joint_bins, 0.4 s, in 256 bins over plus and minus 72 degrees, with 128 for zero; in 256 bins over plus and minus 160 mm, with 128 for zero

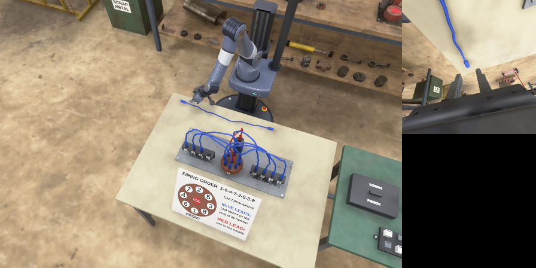R joints 22 37 110 -62 39 -57, 380 -263 106, -4 -59 -81, 100 -6 -1, 34. Torso joints 539. Base. Camera 1329 211 1529, -45 -20 -87, -37 93 -3

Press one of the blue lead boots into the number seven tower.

130 143 136 78 137 176 79 128 128 128 128
